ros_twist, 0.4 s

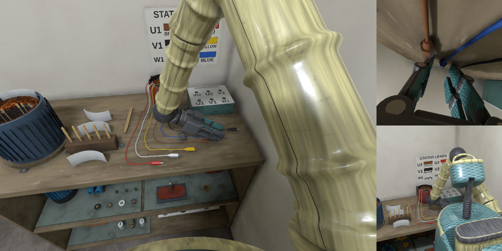R 628 -185 32, -11 -88 -46, 99 -12 -1, 32. Camera 132 -10 548, 73 -9 -68, -12 -99 0

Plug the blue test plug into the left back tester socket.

twist: {linear: {x: 0.000, y: -0.001, z: -0.001}, angular: {x: 0.00, y: 0.00, z: 0.00}}
gripper: {position: 0.002}
